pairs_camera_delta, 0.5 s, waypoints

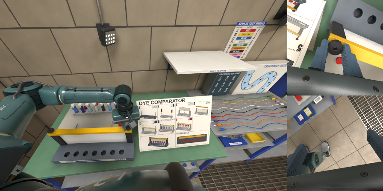R 400 449 359, 8 52 85, 96 19 -20, 110. L -76 157 521, 0 76 65, -98 14 -17, 26. Base. Head 15 40. Camera 1438, 0 -76 -64

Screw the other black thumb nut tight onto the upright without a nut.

R: position x=+0 y=+0 z=+0 | L: position x=-2 y=+1 z=+1 rotation rx=-0.7 ry=+47.3 rz=+40.5 grip=-26 | base forward=+0 left=+0 turn_left=+0.0
